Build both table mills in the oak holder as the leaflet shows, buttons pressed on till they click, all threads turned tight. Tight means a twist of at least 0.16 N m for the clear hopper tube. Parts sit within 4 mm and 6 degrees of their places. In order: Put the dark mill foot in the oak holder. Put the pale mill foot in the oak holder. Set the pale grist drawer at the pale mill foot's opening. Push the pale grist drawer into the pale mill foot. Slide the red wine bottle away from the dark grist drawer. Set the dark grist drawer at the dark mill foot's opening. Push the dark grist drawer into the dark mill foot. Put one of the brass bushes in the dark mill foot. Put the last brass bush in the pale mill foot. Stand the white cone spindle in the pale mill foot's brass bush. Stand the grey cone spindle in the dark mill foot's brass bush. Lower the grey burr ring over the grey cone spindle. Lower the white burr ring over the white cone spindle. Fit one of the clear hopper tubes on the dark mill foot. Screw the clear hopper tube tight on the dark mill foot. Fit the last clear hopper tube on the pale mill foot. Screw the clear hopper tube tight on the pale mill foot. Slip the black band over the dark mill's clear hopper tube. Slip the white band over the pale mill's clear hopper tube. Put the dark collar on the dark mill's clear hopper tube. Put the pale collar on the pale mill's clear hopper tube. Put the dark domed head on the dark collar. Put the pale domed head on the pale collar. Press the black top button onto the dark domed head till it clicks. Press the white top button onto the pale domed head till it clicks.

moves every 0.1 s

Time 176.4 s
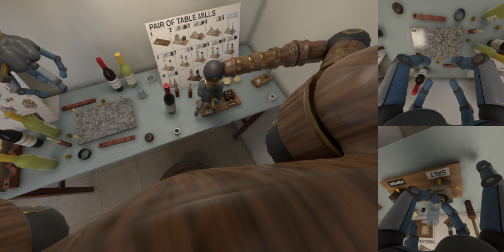C568 R529673362507598520423493563008t500487663i616500677m500515663r373500673e625580348 L369609338500600501458501409076t500548679i548500679m500452679r452500679e329551242

R500501499498500501500
R501501501495500501500
R502500502492500502500
R502500503491500502500
R501500502491500502500
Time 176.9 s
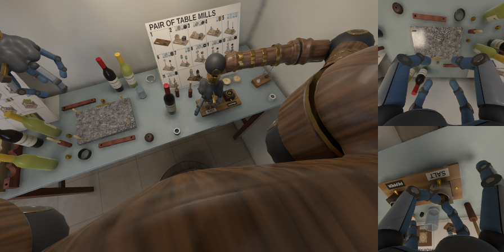C568 R529674363505599509423498564008t500487663i616500677m500515663r373500673e627580347 L369609338500600501458501409076t500548679i548500679m500452679r452500679e329551242

R500500501494500502500e500497501
R500499500
hold
hold
hold
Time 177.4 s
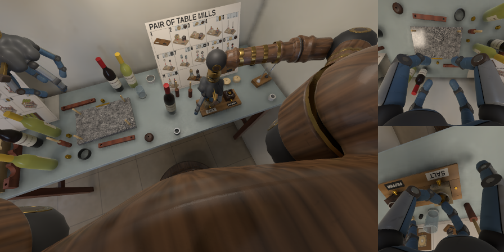C568 R529673363503600504423500564008t500487663i616500677m500515663r373500673e627579347 L369608338500600501458501409076t500548679i548500679m500452679r452500679e329551242

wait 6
R501500499
hold
R500500499
hold
hold
Rt500505496m498492495r498500499
Rt500502498m499497498r499500500
Rt500499500m500501500
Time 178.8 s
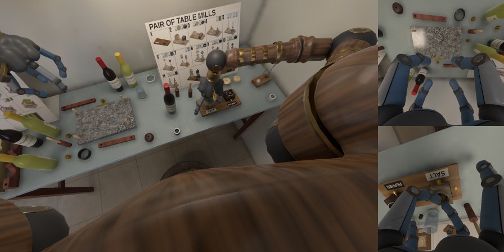C568 R529674363503600504423500564008t500487663i616500677m500515663r372500672e627579347 L369608338500600501458501409076t500548679i548500679m500452679r452500679e329551242

Rt500498500r501500501
Rt500497500m500503500
Rt500494500i510500495m500506500r494500496
Rt500492500i517500491m500508500r487500491
Ri517500490m500506500r487500490
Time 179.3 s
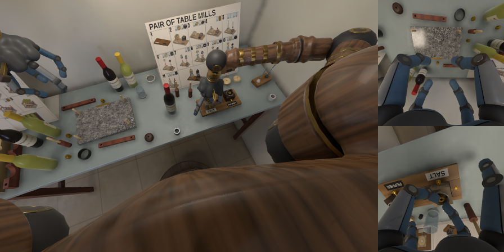C568 R529674363503600504423500564019t500481663i625500673m500520663r368500669e627579347 L369608338500600501458501409076t500548679i548500679m500452679r452500679e329551242

Ri516500489m500503500r490500492
Ri513500490r491500492
Ri511500491r491500492
Rr491500492
Rr491500492
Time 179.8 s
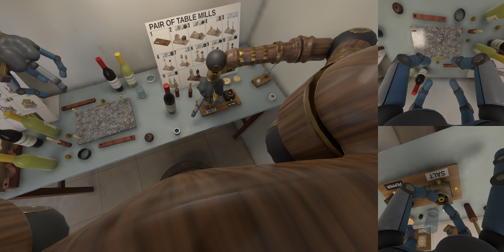C568 R529674363503600504423500564026t500478663i644500659m500523663r360500663e627579347 L369608338500600501458501409076t500548679i548500679m500452679r452500679e329551242

Ri502500499
Rr495500496
hold
Rr499500499
R501498499
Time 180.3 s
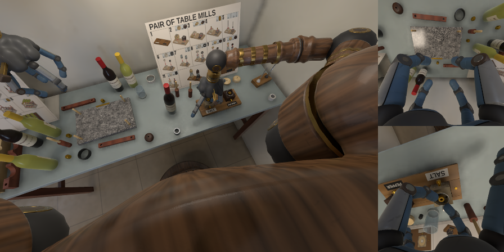C568 R529674363503600504423500564026t500478663i646500658m500523663r354500657e627579347 L369608338500600501458501409076t500548679i548500679m500452679r452500679e329551242

R501492499
R502485499
R508482501499500501500
R515482504498500502500
R518484505498500502500
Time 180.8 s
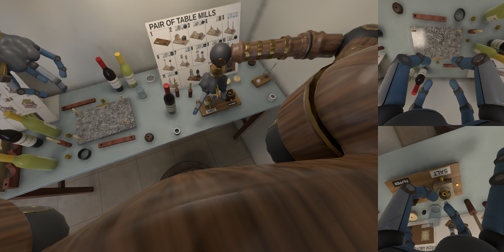C568 R532666364502600502423500564026t500478663i646500658m500523663r354500657e632574343 L369608338500600501458501409076t500548679i548500679m500452679r452500679e329551242

R515488504498500501500
R509493502
hold
R500500500500500500500
hold
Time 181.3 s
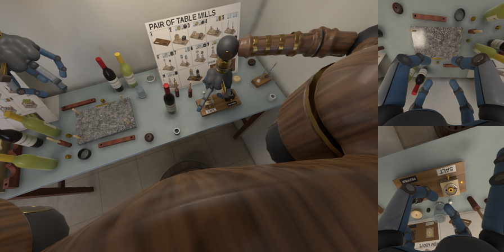C568 R536663365500600500423500564026t500478663i646500658m500523663r354500657e635572340 L369608338500600501458501409076t500548679i548500679m500452679r452500679e329551242

Rt500499500
Rt500489507i495500504m500511507r505500504
Rt500465518i484500512m500531516r516500512
R500499499t500438519i472500518m500566519r528500518
Rt500433510i470500517m500569510r530500517
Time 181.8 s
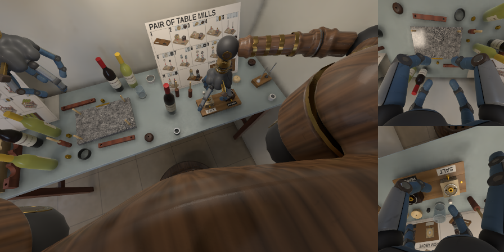C568 R536663365500600501423500564067t500455677i637500665m500541675r363500665e635572340 L369608338500600501458501409076t500548679i548500679m500452679r452500679e329551242

Rt500452499i478500510m500557499r522500511
Rt500472495
Rt500488496
hold
Rt500505499i497500500m500498499r504500500
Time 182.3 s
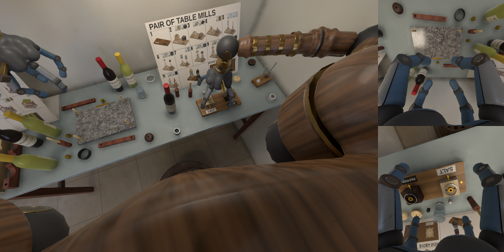C568 R536663365500600501423500564196t500391679i610500679m500609679r390500679e635572340 L369608338500600501458501409076t500548679i548500679m500452679r452500679e329551242

Rt500513500i491500500m500492500r509500500
R500500499t500512500i487500500m500488500r511500500
Rt500509500i488500500m500488500r511500500
R501499499t500505500i488500500m500489500r511500500
Rt500504500i488500500m500489500r511500500
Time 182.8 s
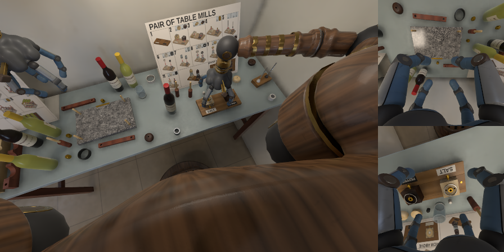C568 R536663365500600500423500564169t500406679i594500679m500594679r405500679e635572340 L369608338500600501458501409076t500548679i548500679m500452679r452500679e329551242

Rt500504500i488500500m500489500r511500500
Rt500506500i488500500m500489500r511500500
Rt500507500i488500500m500489500r511500500
Rt500508500i488500500m500488500r511500500
Rt500508500i488500500m500488500r511500500
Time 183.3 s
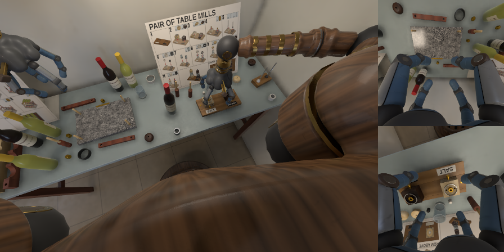C568 R536663365500600501423500564143t500415679i575500679m500577679r422500679e635572340 L369608338500600501458501409076t500548679i548500679m500452679r452500679e329551242

Rt500509500i488500500m500488500r511500500
Rt500509500i488500500m500488500r512500500
Rt500509500i488500500m500488500r512500500
Rt500509500i488500500m500488500r512500500
Rt500511500i488500500m500488500r512500500
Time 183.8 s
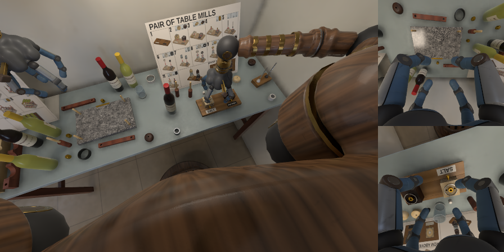C568 R536663365500600501423500564114t500428679i559500679m500561679r437500679e635572340 L369608338500600501458501409076t500548679i548500679m500452679r452500679e329551242

Rt500512500i488500500m500488500r513500500
Rt500512500i488500500m500487500r513500500
Rt500513500i488500500m500487500r513500500
Rt500513500i488500500m500487500r513500500
Rt500513500i488500500m500487500r513500500
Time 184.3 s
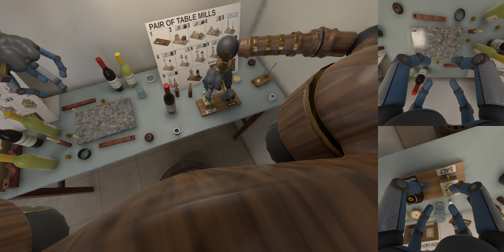C568 R536663365500600501423500564073t500449679i540500679m500541679r458500679e635572340 L369608338500600501458501409076t500548679i548500679m500452679r452500679e329551242

Rt500513500i488500500m500487500r514500500
Rt500513499i487500499m500487499r514500499
Rt500513499i488500499m500487499r514500499
Rt500513500i494500500m500494500r507500500
Rt500511500i495500500m500495500r506500500
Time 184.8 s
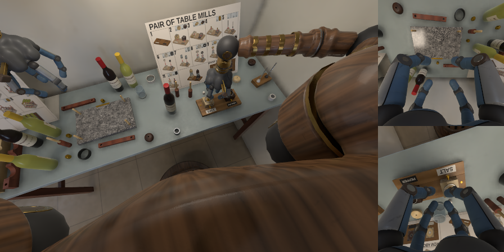C568 R536663365500600501423500564035t500469679i523500679m500523679r476500679e635572340 L369608338500600501458501409076t500548679i548500679m500452679r452500679e329551242

Rt500506500i499500500m500498499r502500499
Rt500502498i492500497m500492497r508500497
Rt500502500i499500500m500499500r501500500
Rt500501499i498500499m500499499r502500499
Rt500505498i495500497m500496497r505500497
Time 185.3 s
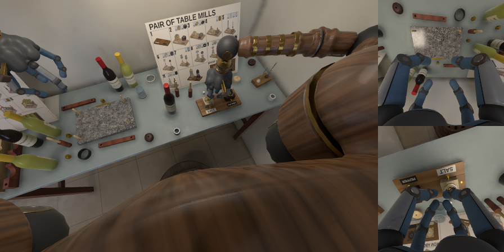C568 R536663365500600501423500564024t500476678i519500678m500519678r481500678e635572340 L369608338500600501458501409076t500548679i548500679m500452679r452500679e329551242

Rt500509496i489500494m500489494r512500494
R501499500t500509496i488500494m500488494r512500494
R508495503500498500500
R518491508500496500500t500494504i509500505m500509505r490501505
R530490513500495500500t500494504i507501504m500506504r493501504e516484483
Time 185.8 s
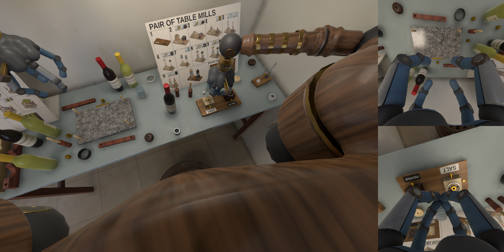C568 R540661367501600501421500561010t500484675i512499674m500512674r489499674e638570338 L369608338500600501458501409076t500548679i548500679m500452679r452500679e329551242

R538490517500496500500t500497502i503501502m500502502r497501502e518483479
R543490520500496500500t500499501i505500502m500504502r495500502e519485476
R545491522500496500500t500500501e517489476
R544491522500496500500e515489478
R544492521500496500500e513490480
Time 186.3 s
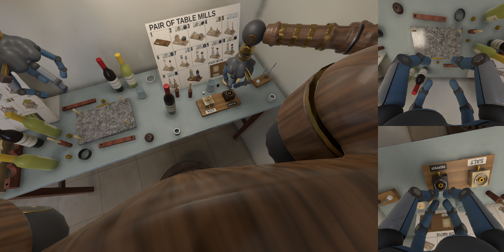C567 R562657379500600500416500555021t500479679i520500678m500520679r480500678e648562324 L369609338500600501458501409076t500548679i548500679m500452679r452500679e328552242

R544491521500496500500e511491481
R544490521500496500500e508491485
R544491521500496500500e506493488
R544491522501497499500e505493490
R544492521501497499500e505496490
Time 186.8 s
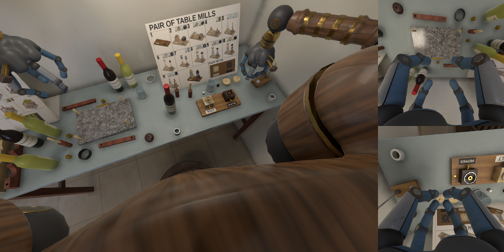C567 R587653391500600500412500548022t500479679i521500679m500520679r480500679e653558314 L369609338500600501458501409076t500548679i548500679m500452679r452500679e328552242

R544491521500496499500e504497492
R544490521500496500500e501496497
R539490519501496500500
R523493511
R507497503
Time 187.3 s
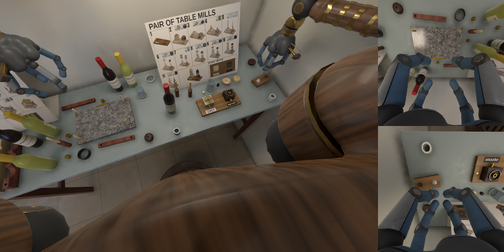C568 R607647401499600500409499542022t500479679i521500679m500520679r480500679e655555310 L369608338500600501458501409076t500548679i548500679m500452679r452500679e328551242

R500499499500500499500
hold
R500499499
R509496503500498500500
R518493508500497500500
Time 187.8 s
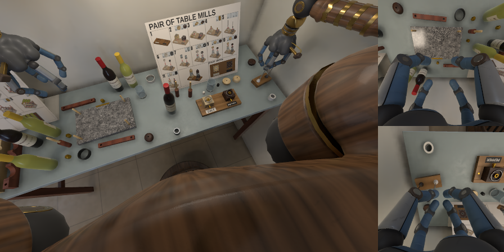C568 R609647403500600499409500541022t500479679i521500679m500520679r480500679e655555311 L369608338500600501458501409076t500548679i548500679m500452679r452500679e329551242

R515499506500498500500
R506507502
R501506500501499499500
hold
hold
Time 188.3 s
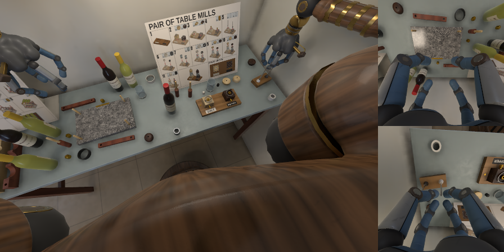C568 R613648405500600500408500539022t500479679i521500679m500520679r480500679e654557311 L369608338500600501458501409076t500548679i548500679m500452679r452500679e328551242

hold
hold
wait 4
R499498498
hold
hold
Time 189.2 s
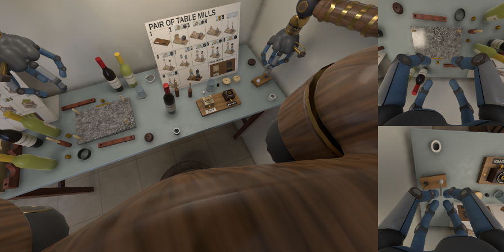C568 R613648405500600500408500539022t500479679i521500679m500520679r480500679e655557311 L369608338500600501458501409076t500548679i548500679m500452679r452500679e328551242

R499499499
Re498497504
hold
hold
R499508499
R500517499
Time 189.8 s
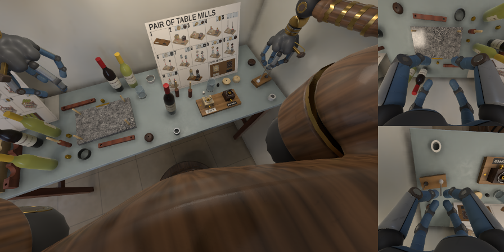C568 R613649405500600500408500539022t500479679i521500679m500520679r480500679e654557311 L369608338500600501458501409076t500548679i548500679m500452679r452500679e328551242

R500527499500500501500
R500532499e497520506
R500534499e497519505
R499530499e497515505
R500523498e497514505
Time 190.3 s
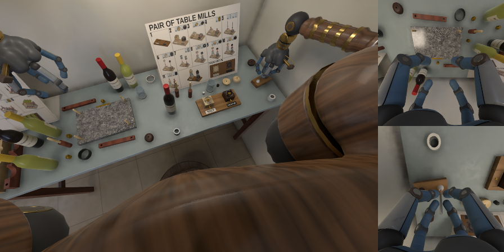C568 R613667405499600499408499539022t500479679i521500679m500520679r480500679e653567313 L369609338500600501458501409076t500548679i548500679m500452679r452500679e328552242

R500513499
R499506498
hold
R500499499
hold
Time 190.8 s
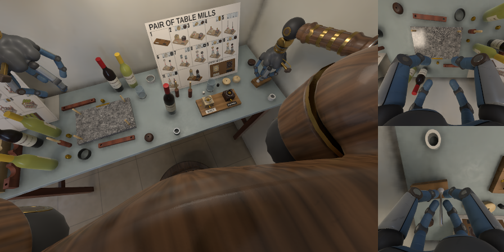C568 R613671405499600500408499539022t500479679i521500679m500520679r480500679e653570313 L369608338500600501458501409076t500548679i548500679m500452679r452500679e328551242

hold
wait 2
Rt500505500i496500500m500495500r505500500
hold
Rt500505500i495500500m500495500r505500500
Rt500505500i495500500m500495500r505500500
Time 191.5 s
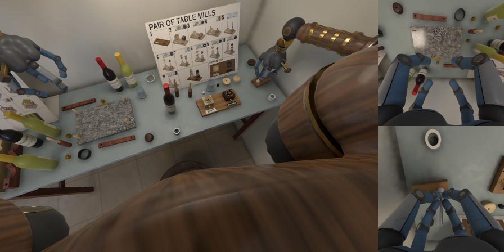C568 R613671405499600500408499539012t500485679i517500679m500516679r484500679e653570313 L369608338500600501458501409076t500548679i548500679m500452679r452500679e328551242

Rt500505500i495500500m500495500r505500500
Rt500505500i495500500m500494500r505500500
Rt500505500i495500500m500494500r506500500
Rt500506499i494500499m500493499r507500499
Rt500501499i493500499m500497499
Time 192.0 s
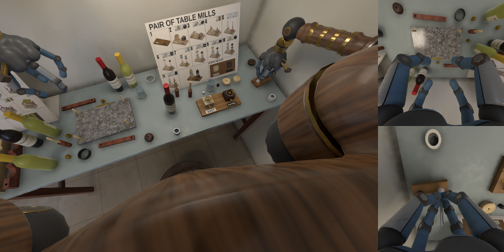C568 R613671405499600500408500539002t500490680i512500680m500511681r489500681e653569313 L369608338500600501458501409076t500548679i548500679m500452679r452500679e328551242

Rt500506497i493500496m500492495r507500496
Rt500512493i485500490m500483489r515500490
Rt500518489i477500484m500475483r523500484
Rt500518488i476500483m500474482r525500483
Rt500517489i477500484m500474483r524500484
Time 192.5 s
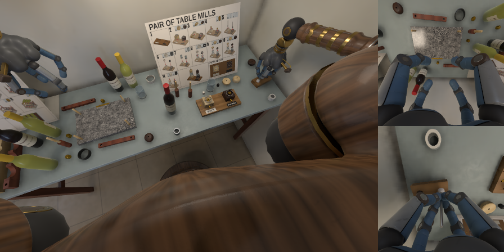C568 R613671405499600500408499539000t500491679i510500679m500510679r491500679e653570313 L369608338500600501458501409076t500548679i548500679m500452679r452500679e328551242

hold
Rm500475483
hold
R499493499
R499484499
R497479497
R493480495
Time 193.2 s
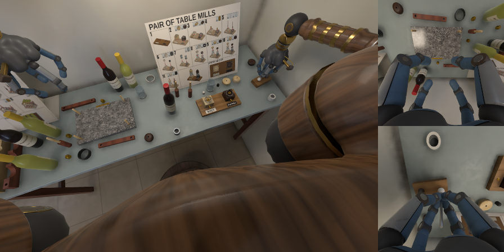C568 R613666405499600500408500539000t500491679i510500679m500510679r491500679e654567312 L369608338500600501458501409076t500548679i548500679m500452679r452500679e328551242

R483482491e499490503
R470484485e498488505
R460486480e498490505
R454487477e497493507
R452487476500500500500e495494510
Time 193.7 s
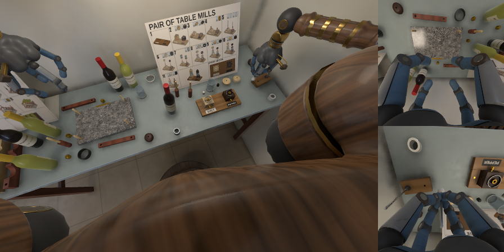C568 R596658397500600500408500539000t500491679i510500679m500510679r491500679e654561313 L369608338500600501458501409076t500548679i548500679m500452679r452500679e328551242

R452488476e494496513
R452489476e491498516
R451490476e489497520
R451491475e487499522
R451491476e486499524
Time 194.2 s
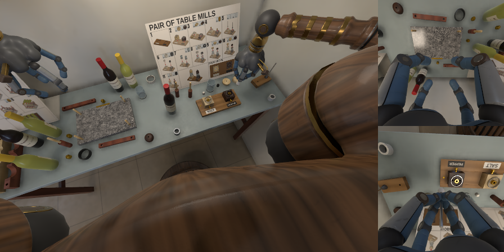C567 R569653384500600501408500539000t500491679i510500679m500510679r491500679e650559321 L369609338500600501458501409076t500548679i548500679m500452679r452500679e329552242

R452494475e482503527
R452495475e480502529
R452498474
R452497475
R454498476i477499484m501474483r523501484
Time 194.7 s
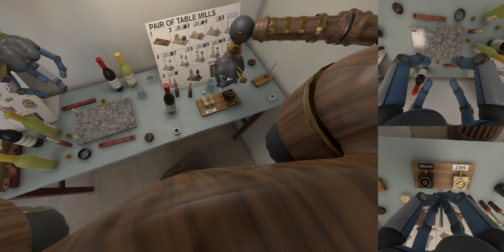C568 R543651371500600501408500539000t500491679i510500679m500510679r491500679e639560336 L369608338500600501458501409076t500548679i548500679m500452679r452500679e329551242

R458498478e470505532
R468501483500500500500
R482505489
R493505495
R499502498
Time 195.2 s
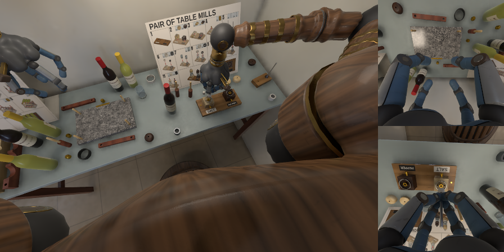C568 R528652363501600501408500539000t500491679i510500679m500510679r491500679e630562347 L369608338500600501458501409076t500548679i548500679m500452679r452500679e329551242

hold
hold
hold
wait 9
R501500499
hold
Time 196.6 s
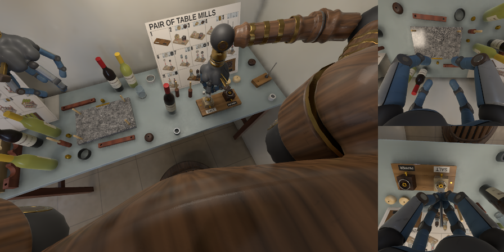C568 R528652363500600500408500539000t500491679i510500679m500510679r491500679e630563346 L369608338500600501458501409076t500548679i548500679m500452679r452500679e329551242

Rm501474483r522500486
hold
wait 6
R500508500
R500515500
R501515500
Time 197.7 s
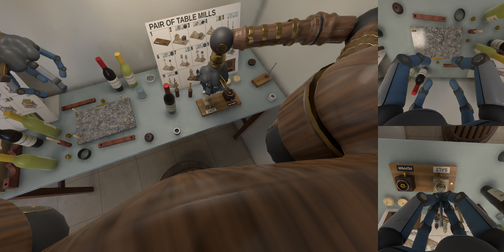C568 R528656364500600500408500539000t500491679i510500678m500510679r491500679e629565347 L369608338500600501458501409076t500548679i548500679m500452679r452500679e329551242

R501510499
R501505499
hold
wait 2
R500499499
hold
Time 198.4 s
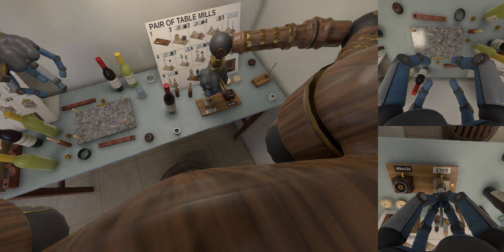C568 R528659364500600500408500539000t500491679i510500678m500510679r491500679e629567347 L369608338500600501458501409076t500548679i548500679m500452679r452500679e329551242

hold
R500505499
R500510499
R501507499
hold
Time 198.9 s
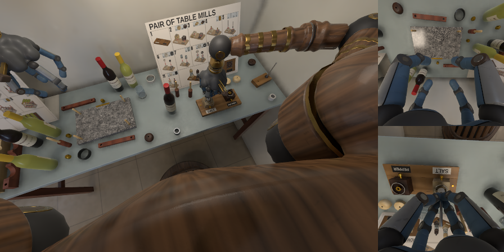C568 R528662364500600500408500539000t500491679i510500678m500510679r491500679e629569347 L369608338500600501458501409076t500548679i548500679m500452679r452500679e329551242

hold
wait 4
R500500499t500509495i488499493m501486492r512500493
Rt500501500i499500500m500499500r501500500
Rt500499500i501500500m500501500r499500500
Rt500499500i501500500m500502500r498500500
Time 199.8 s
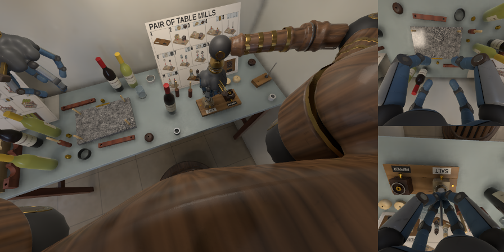C568 R528661364500600500408500539002t500490680i511500679m500511680r490500680e629569347 L369608338500600501458501409076t500548679i548500679m500452679r452500679e329551242

Rt500498499i502500499m500502499r498500499
Rt500498499i502500499m500502499r498500499
Rt500491499i509500499m500509499r491500499
R500498499t500491500i509500500
R500491499i506500501
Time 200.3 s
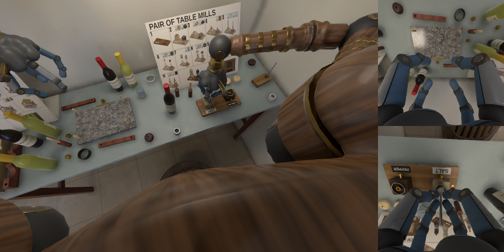C568 R528661364500600500408500539020t500480679i520500678m500519679r481500678e629569347 L369608338500600501458501409076t500548679i548500679m500452679r452500679e329551242

R501482499t500498500m500503500e498487502
R501469499e500480501
R500458499e501476501
R501457499e501474499
R501462499e500477499
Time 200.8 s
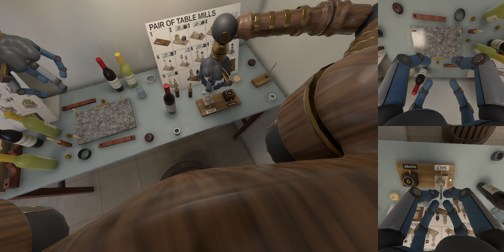C568 R528643364500600501408500539022t500479679i520500679m500521679r479500679e630558346 L369608338500600501458501409076t500548679i548500679m500452679r452500679e329551242

R503475500
R507487503
R518497509500500499500
R530502514
R540503518500500499500e522498476
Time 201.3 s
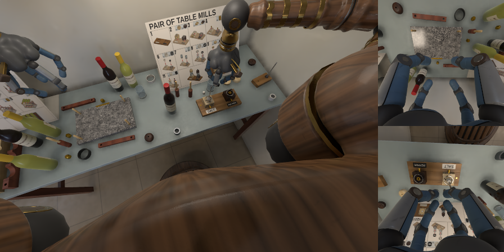C568 R538638369501600501408501539022t500479679i520500679m500521679r479500679e635554340 L369608338500600501458501409076t500548679i548500679m500452679r452500679e329551242

R546503521e523497473
R548503522e522499472
R548503523501500499500e519501474
R547503523e514500478
R547503522e513500479
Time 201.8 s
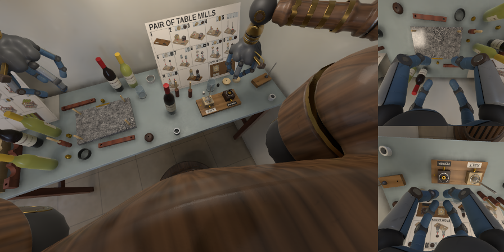C568 R564640382502600501408501539022t500479679i520500679m500521679r479500679e647553325 L369608338500600501458501409076t500548679i548500679m500452679r452500679e329551242

R548503522501501498500e511499482
R548502522e509501484
R547502522e506501488
R546502523501500499500e505501490
R547502523e504502492
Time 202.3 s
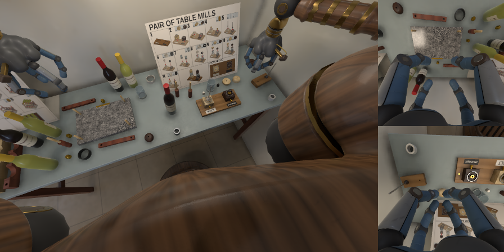C567 R588642393503600501408502539022t500479679i520500679m500521679r479500679e653554315 L369608338500600501458501409076t500548679i548500679m500452679r452500679e328551242

R546502522501500498500e503502494
R547502522e501502498
R547502522e501502498
R546502522501500498500e500505501
R545503522e498505505
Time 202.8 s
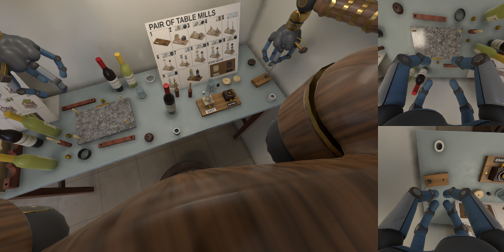C568 R616644407505600501408504539022t500479679i520500679m500521679r479500679e654556312 L369609338500600501458501409076t500548679i548500679m500452679r452500679e328552242

R539503519e498502504
R531504515502500498500
R518507509
R507510503
R501507500
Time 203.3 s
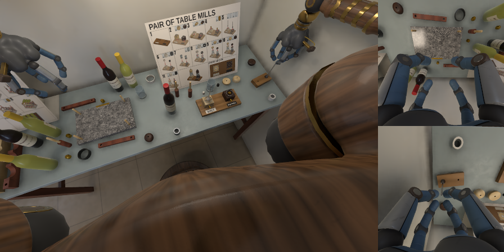C568 R628648413506600502408505539022t500479679i520500679m500521679r479500679e653559313 L369608338500600501458501409076t500548679i548500679m500452679r452500679e328551242

hold
hold
R499498498
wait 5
R499498498
hold
